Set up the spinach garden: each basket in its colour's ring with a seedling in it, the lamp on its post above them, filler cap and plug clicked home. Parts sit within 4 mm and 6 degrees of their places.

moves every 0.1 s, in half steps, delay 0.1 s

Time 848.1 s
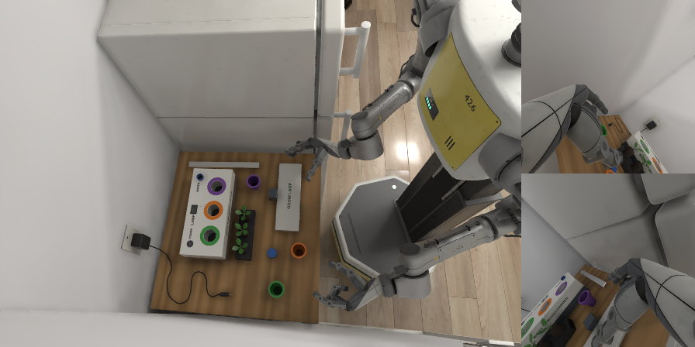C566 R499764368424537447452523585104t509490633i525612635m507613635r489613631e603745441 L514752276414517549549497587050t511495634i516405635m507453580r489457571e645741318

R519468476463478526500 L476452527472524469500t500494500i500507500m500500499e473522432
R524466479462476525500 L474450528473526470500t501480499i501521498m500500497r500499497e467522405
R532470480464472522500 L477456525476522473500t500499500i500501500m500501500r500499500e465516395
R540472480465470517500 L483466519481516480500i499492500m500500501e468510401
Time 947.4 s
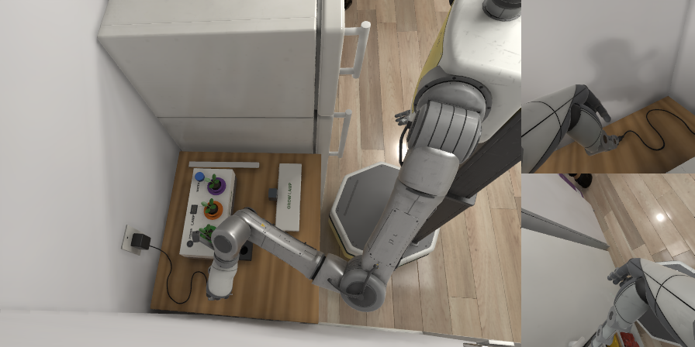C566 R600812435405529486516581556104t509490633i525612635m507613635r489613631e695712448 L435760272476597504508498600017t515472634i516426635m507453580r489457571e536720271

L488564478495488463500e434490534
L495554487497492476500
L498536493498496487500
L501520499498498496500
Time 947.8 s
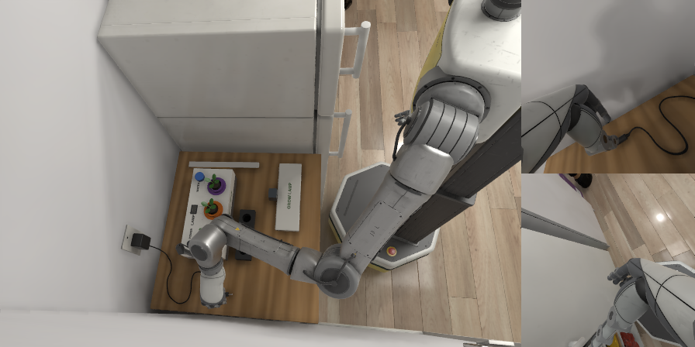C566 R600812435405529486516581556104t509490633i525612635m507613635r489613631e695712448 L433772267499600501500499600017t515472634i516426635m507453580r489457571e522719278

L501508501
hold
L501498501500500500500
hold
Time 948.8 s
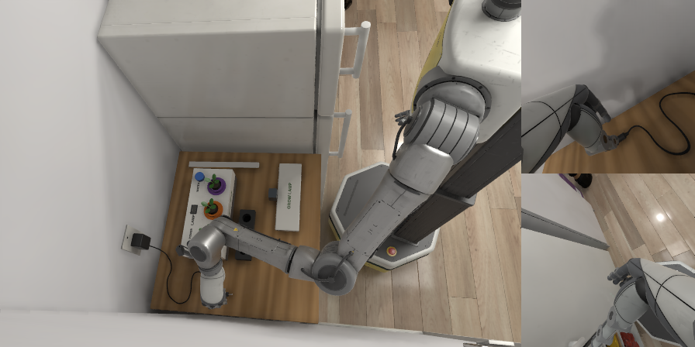C566 R600812435405529486516581556104t509490633i525612635m507613635r489613631e695712448 L433774267500600501499500600017t515472634i516426635m507453580r489457571e521719279

hold
hold
L504518501
L507538501
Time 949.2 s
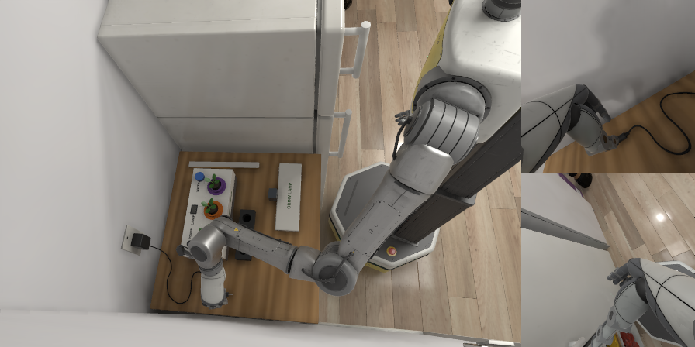C566 R600812435405529486516581556104t509490633i525612635m507613635r489613631e695712448 L433774267500600500499500600017t515472634i516426635m507453580r489457571e521719279

L507550501
L507552501
L506544503
L503532503499502501500
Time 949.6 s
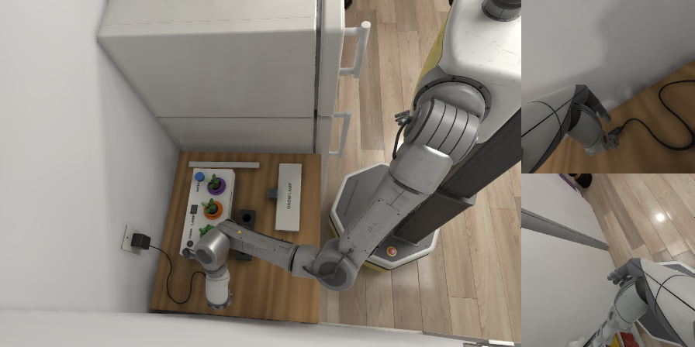C566 R600812435405529486516581556104t509490633i525612635m507613635r489613631e695712448 L435785267501600501499499600017t515472634i516426635m507453580r489457571e522722282

L501518501
L501512501
L501504501
hold
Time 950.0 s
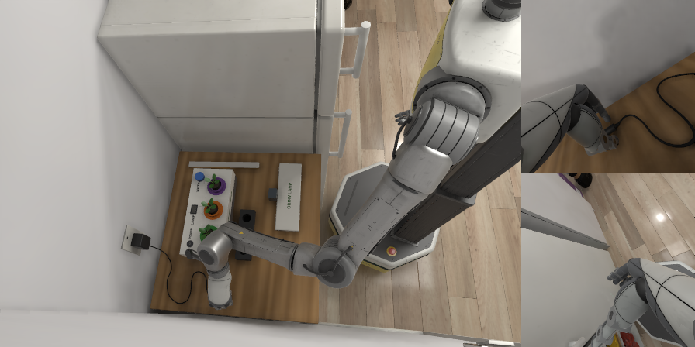C566 R600812435405529486516581556104t509490633i525612635m507613635r489613631e695712448 L434789267500600500500500600017t515472634i516426635m507453580r489457571e522723284

Lt500498500i500502500
Lt501495500i500505500
hold
Lt501495500i501506500
Lt501496500i501507500
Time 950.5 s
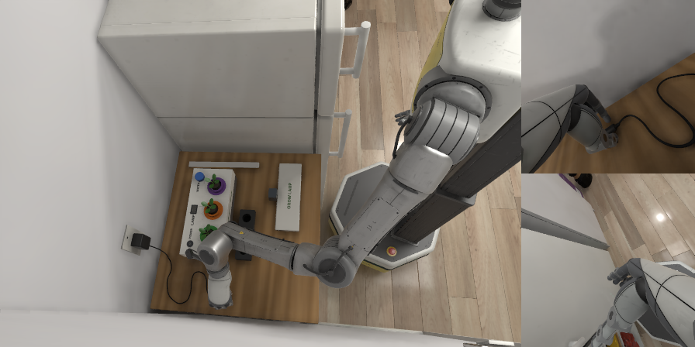C566 R600812435405529486516581556104t509490633i525612635m507613635r489613631e695712448 L434789267500600500500500600012t515468634i516428636m507453580r489457571e522723284

Lt501496500i501507500
Lt501496500i501508499
Lt501496500i501509499
Lt501496500i501508499
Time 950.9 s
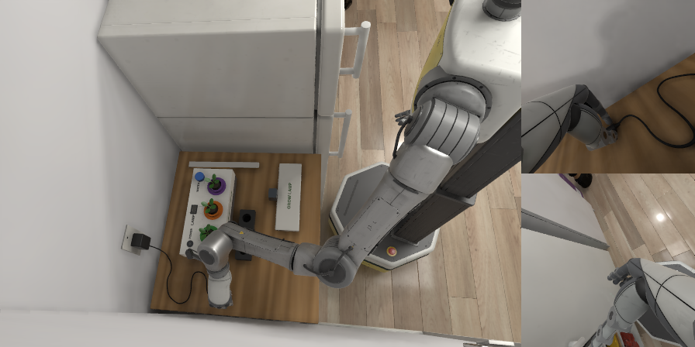C566 R600812435405529486516581556104t509490633i525612635m507613635r489613631e695712448 L434789267500600499500501600004t516463634i517434636m507453580r489457571e522723284

Lt500497499i501505498
Lt501489496i502513495m500500497r500500498
Lt502480492i504520492r500500497
Lt502477491i504521491m500500496r500500497
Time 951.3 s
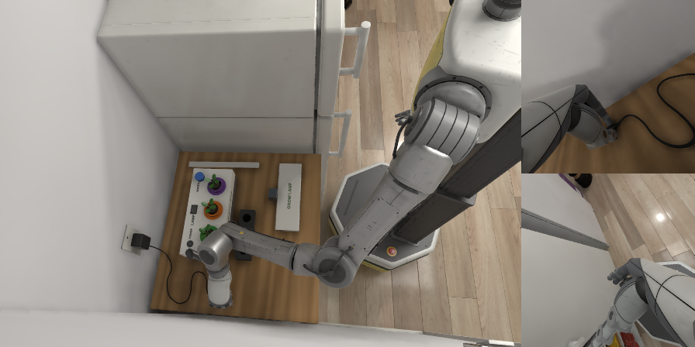C566 R600812435405529486516581556104t509490633i525612635m507613635r489613631e695712448 L434789267500600500500500600001t516462634i517437635m507453580r489457571e522723284

Lt502478491i503522491m500500497r500500497
Lt502479492m500500497r500500497
Lt502479492m500500497r500500497
Lt502479492i504521491m500500497r500499497
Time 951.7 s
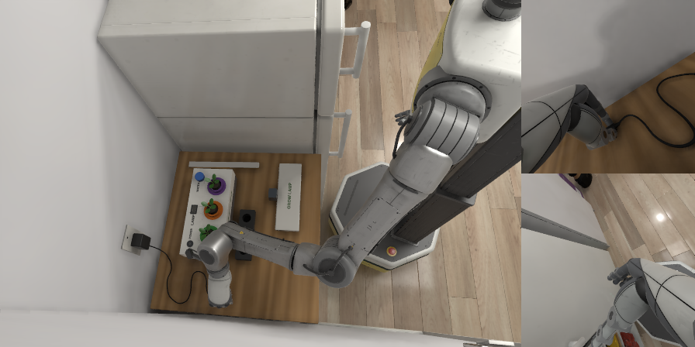C566 R600812435405529486516581556104t509490633i525612635m507613635r489613631e695712448 L434789267500600500500500600000t517461634i517438635m507453575r489457567e522723284

L501498501t502478491m500500497r500499497
L501480501t502478491m500500497r500499497e499490489
L500456503503502500500t502478491m500500497r500499497e505486477
L496436507513514506500t502479492m500500497e521482459
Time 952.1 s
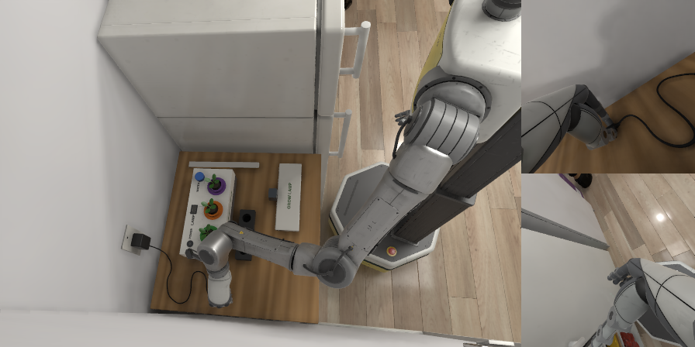C566 R600812435405529486516581556104t509490633i525612635m507613635r489613631e695712448 L434788267500600500500500600000t517461634i517438635m507452571r489456563e522723283

L492430515525526514500t502479492m500499497r500499499e540482447
L490434520531532520500t502479492r500498499e546482447
L487446523534534522500t502478491
L483456528535534524500t502478491
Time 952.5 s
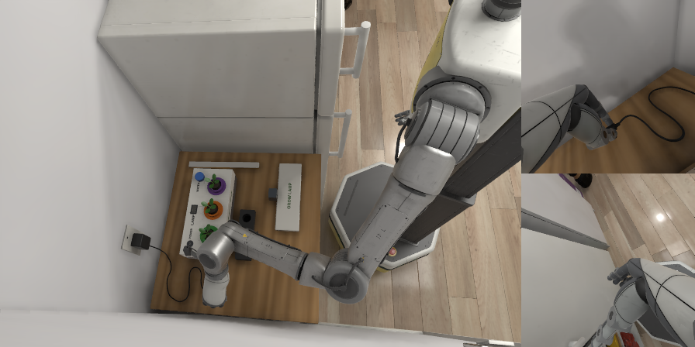C566 R600812435405529486516581556104t509490633i525612635m507613635r489613631e695712448 L432775270493599515516487598000t517461634i517438635m507451568r489454560e528719274

L482460529535532527500t502479492
L480464531535530527500t502479492
L482468532535528529500t502479492
L480470534536526532500t502479491
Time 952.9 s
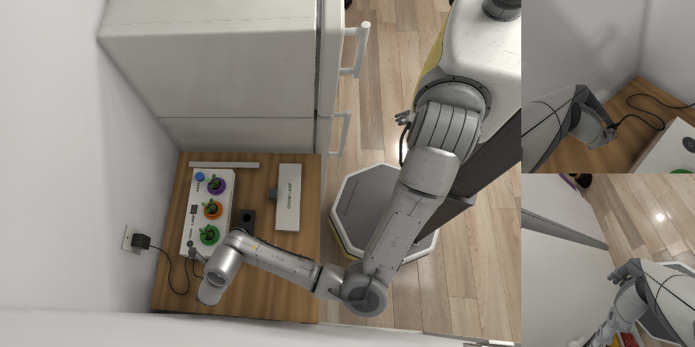C566 R600812435405529486516581556104t509490633i525612635m507613635r489613631e695712448 L428767277482590541541469586000t517461634i517438635m507451568r489453560e536718268

L480472534536522535500t502478491
L479474532534520537500t502479492
L478478534534518539500t502479492
L478482536534514539500t502479492e522518512
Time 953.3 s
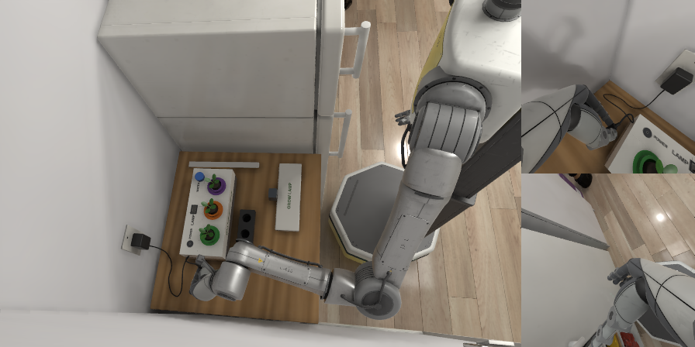C566 R600812435405529486516581556104t509490633i525612635m507613635r489613631e695712448 L423761285472571564563463568000t517461634i517438635m507451568r489453560e542720267

L478484536533510541500t502478492
L478488536533508544500t502478492
L479492538532504545500t502478491
L479496538529500545500t503478491
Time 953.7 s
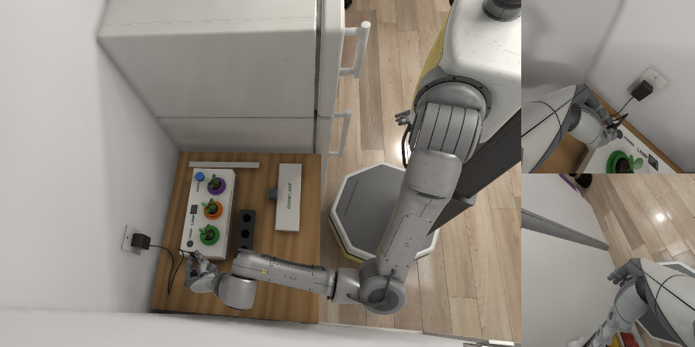C566 R600812435405529486516581556104t509490633i525612635m507613635r489613631e695712448 L418757293462545581578469554000t517461634i517438635m507451568r489453560e546724270

L481502536528496544500t503478491
L482510529525492541500t502479491
L486518525520490534500t502479492
L490520520514492526500t502479492
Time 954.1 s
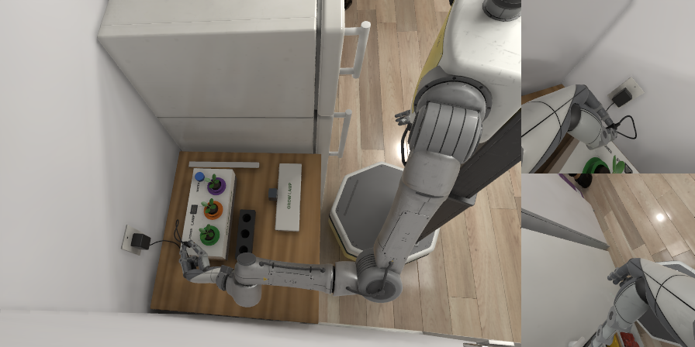C566 R600812435405529486516581556104t509490633i525612635m507613635r489613631e695712448 L413756300451515586585485551000t517461634i517438635m507451568r489453560e545730278

L495520514508496518500t502478492
L498514509505498510500t503478491
L502508504503498506500t503478491
Lt503478491
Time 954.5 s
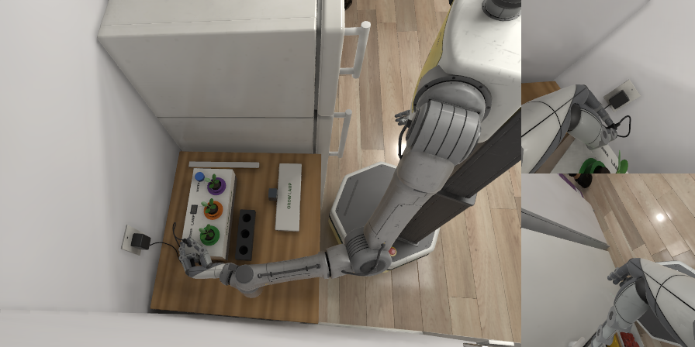C566 R600812435405529486516581556104t509490633i525612635m507613635r489613631e695712448 L411760303447501585584493553000t517461634i517438635m507451568r489453560e542738293

Lt503478491
Lt503479492
Lt503479492
Lt503479491
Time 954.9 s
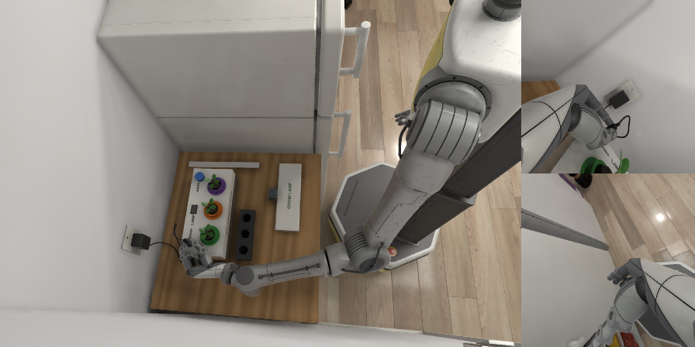C566 R600812435405529486516581556104t509490633i525612635m507613635r489613631e695712448 L411760303446500584584493554000t517461634i517438635m507451568r489453560e542738294

L501500501499500501500t503478491
L503504500497500503500t503478492
L503506500496500504500t503479492
L501508501t503478492
L501510501497500503500t503478491
